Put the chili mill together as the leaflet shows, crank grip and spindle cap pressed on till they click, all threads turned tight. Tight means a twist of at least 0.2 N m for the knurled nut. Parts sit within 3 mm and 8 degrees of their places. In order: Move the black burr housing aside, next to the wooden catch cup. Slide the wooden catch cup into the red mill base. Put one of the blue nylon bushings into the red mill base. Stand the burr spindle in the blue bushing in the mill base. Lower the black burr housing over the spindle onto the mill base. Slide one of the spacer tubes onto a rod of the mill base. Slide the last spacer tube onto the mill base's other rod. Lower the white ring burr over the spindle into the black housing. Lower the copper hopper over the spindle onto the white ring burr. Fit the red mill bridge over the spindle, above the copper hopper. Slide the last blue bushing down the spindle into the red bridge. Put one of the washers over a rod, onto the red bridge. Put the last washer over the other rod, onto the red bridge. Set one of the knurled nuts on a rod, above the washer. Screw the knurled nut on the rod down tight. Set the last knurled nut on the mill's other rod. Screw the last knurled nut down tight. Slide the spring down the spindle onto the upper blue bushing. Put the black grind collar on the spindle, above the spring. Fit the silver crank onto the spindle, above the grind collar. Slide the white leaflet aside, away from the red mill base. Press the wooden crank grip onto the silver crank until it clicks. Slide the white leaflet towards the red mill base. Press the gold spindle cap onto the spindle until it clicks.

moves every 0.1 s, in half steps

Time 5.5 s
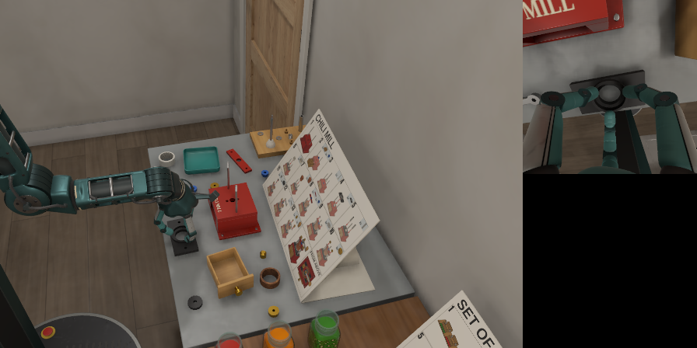C542 R459747466500600500461500408043t500472650i527516651m474515651e388684436

R515480430
R513492416
R508504420
R504516449
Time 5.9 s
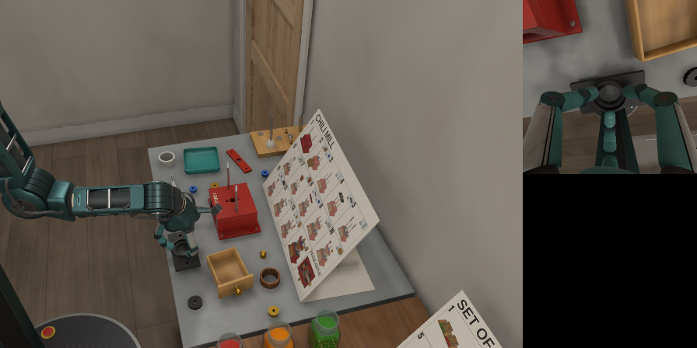C542 R462746450500600500461500408043t500471650i527516651m474515651e389684433

R502520478
R500512496
hold
hold
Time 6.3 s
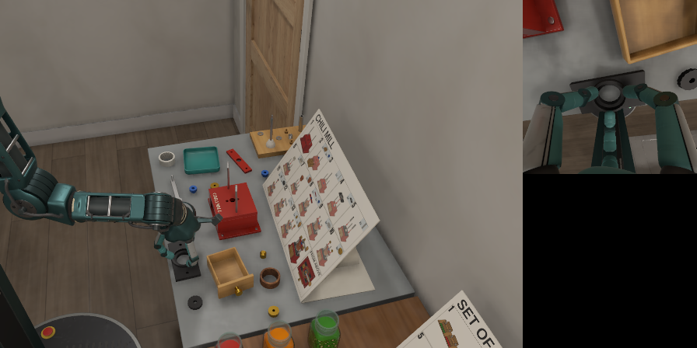C542 R462749447500600500461500408043t500471650i527516651m474515651e389684433

hold
R500500500t500518493m526485486
Rt500507497i485492494m515491493
Rt500485502i507504501m492504501
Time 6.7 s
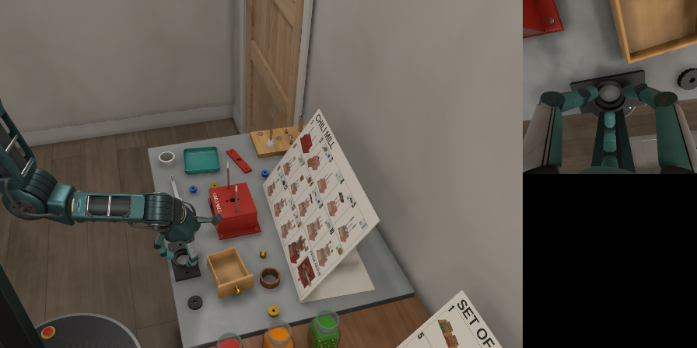C542 R462749447500600500461500408044t500471650i527516651m474515651e390684433

Rt500472503i523514502m476514502
Rt500469502i528516501m471516501
Rt500480500i520511500m479512500
Rt500492499m492505499
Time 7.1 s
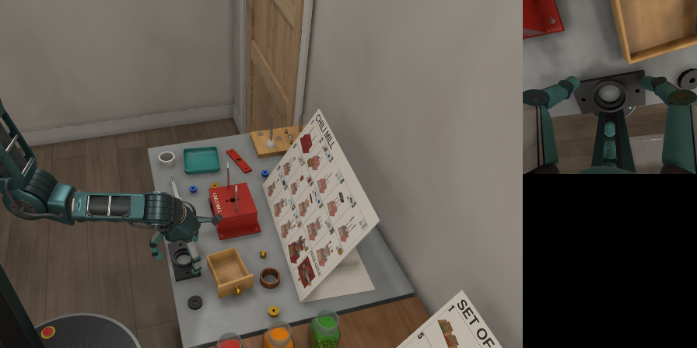C542 R462749447500600500461500408104t500440653i552530653m448530653e390684433

Rt500498500i502501500
hold
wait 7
R500496500
R500482500
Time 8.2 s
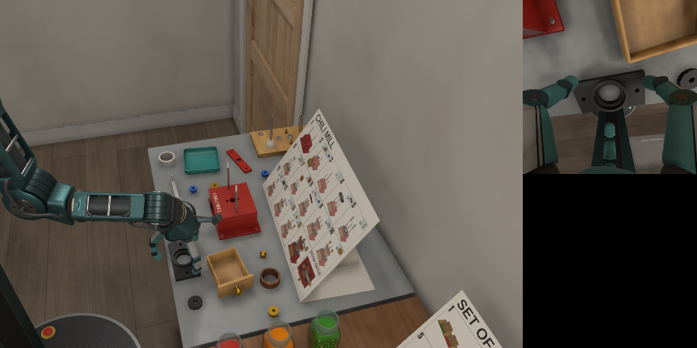C542 R462748447500600500461500408106t500439653i553531653m447530653e389684433

R502468499
R511460496500502500500
R526460488500504500500
R553466476500510500500
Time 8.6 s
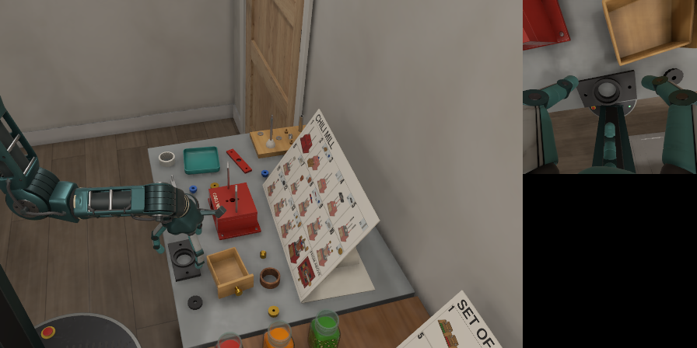C542 R466740445500600500459500409106t500439653i553531653m447530653e391683433

R578472464500514500500
R594478454500516500500
R597482446500518500500
R589486446500518500500
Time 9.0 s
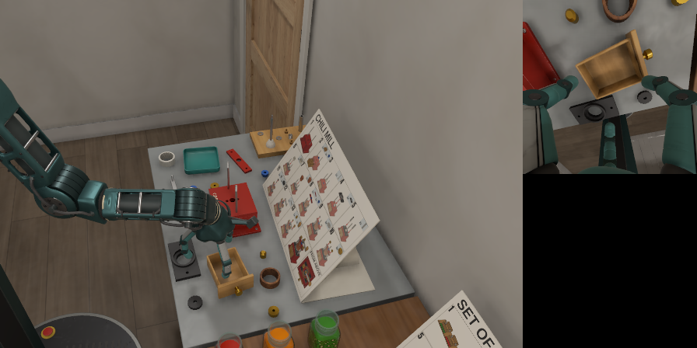C542 R486735435500600500447500415106t500439653i553531653m447530653e409678429

R574492451500514500500
R547506465499510498500
R523518481
R506516493
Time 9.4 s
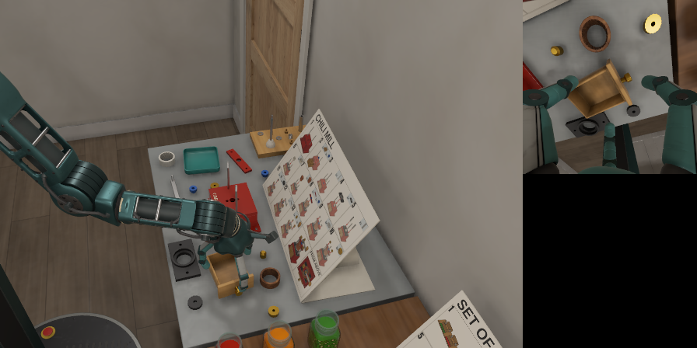C542 R495737429500600500442500418106t500439653i553531653m447530653e420672426

R502506499
hold
hold
hold
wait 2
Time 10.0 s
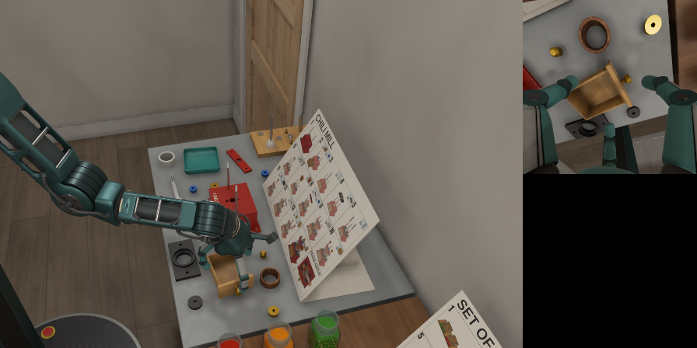C542 R495738429500600500442500418106t500439653i553531653m447530653e420672426

R501514502500502500500
R501530502
R500538500500502500500
R500538500
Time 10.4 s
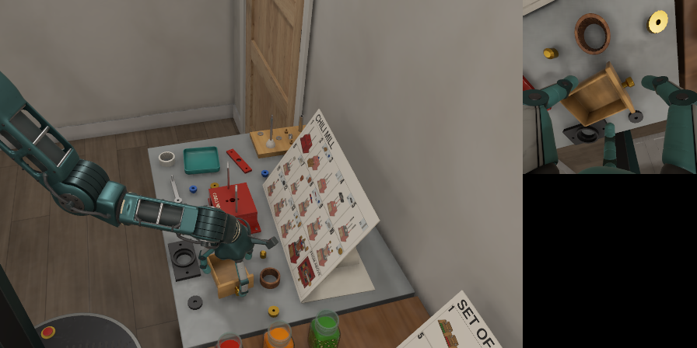C542 R495743429500600500442500419106t500439653i553531653m447530653e421671426

R500534500
R500528500500500500500
hold
R500504500
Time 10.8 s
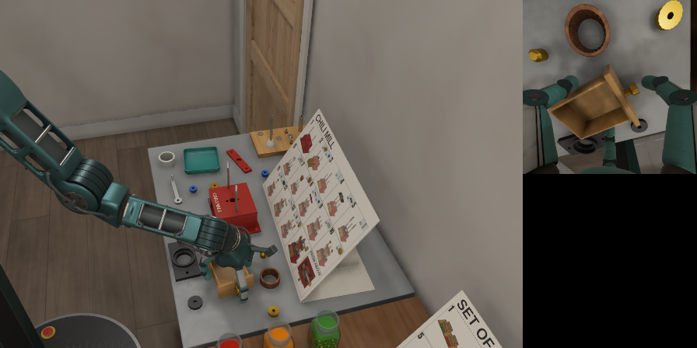C542 R495749429500600500441500419106t500439653i553531653m447530653e423670425

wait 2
Rt500504500i498499500m502499500
Rt500506500i496498500m504498500
hold
Ri496498500m504498500
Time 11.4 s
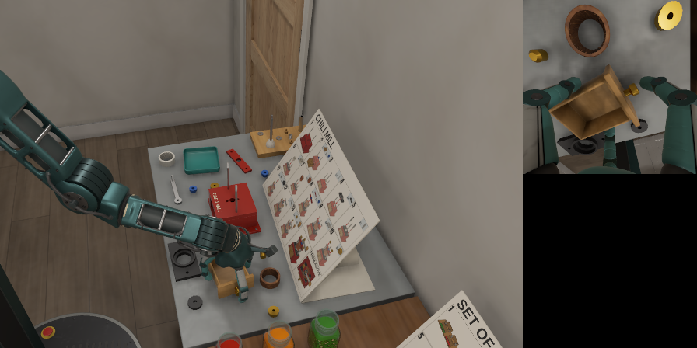C542 R495749429500600500441500419098t500444653i550529653m450529653e423670425

Ri496498500m504498500
Ri496498500m504498500
Rt500501500i496498500m504498500
Rt500503500i496498500m504498500
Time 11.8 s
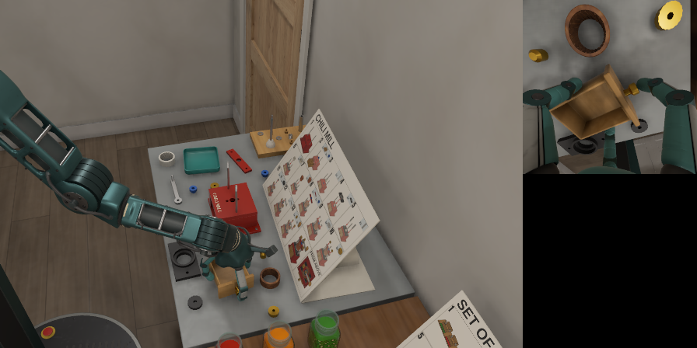C542 R495749429500600500441500419091t500445653i546527653m454526653e423670425

Rt500504500i496498500m504498500
Rt500500499i499500500m501500500
Rt500506499i491495499m509495499
Rt500513499i483490497m517490497
R500496500t500518498i478487495m523487495
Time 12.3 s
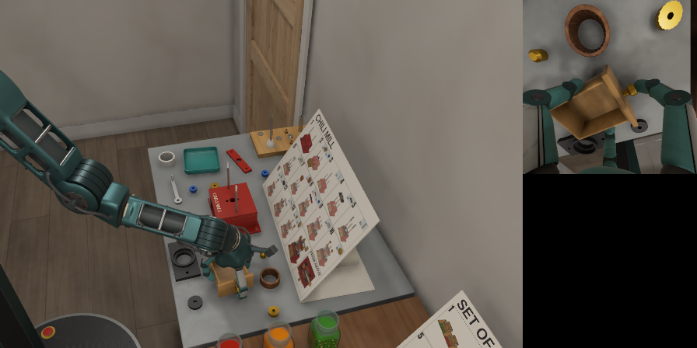C542 R495749429500600500441500419085t500447652i542524652m456525652e423670425

R498480494496498501500t500518498
R496462484493492503500i485491497m522487495
R496448461481478501500t500518498i491495499m522486495
R497440439469464497500t500518497i494497499m523485495
